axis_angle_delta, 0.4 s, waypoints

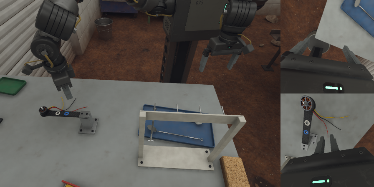R 465 -669 103, 0 0 -100, -94 -35 0, 19. L 449 -85 157, 0 0 -100, 0 -100 0, 110. Camera 937 -476 574, -67 12 -73, 15 99 2

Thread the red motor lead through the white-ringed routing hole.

right position: 0.1 0.0 -4.0; rotation: -0.69 0.32 0.65 0.4
left position: -0.1 0.1 -4.0
